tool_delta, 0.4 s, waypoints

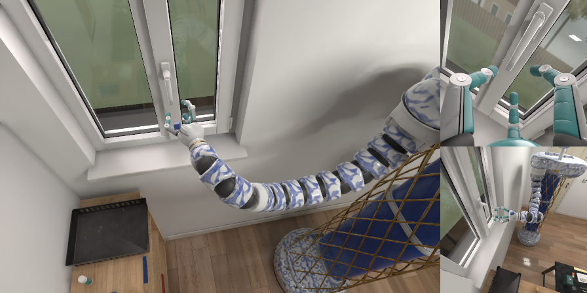R -112 684 608, -44 0 90, 90 0 44, 62, tips 0 -39 147, 34 20 147, -33 20 147. Camera 2325, 4 83 56, 100 -4 0

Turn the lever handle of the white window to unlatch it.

R501500551500500500484t500507500i494497500m506496500
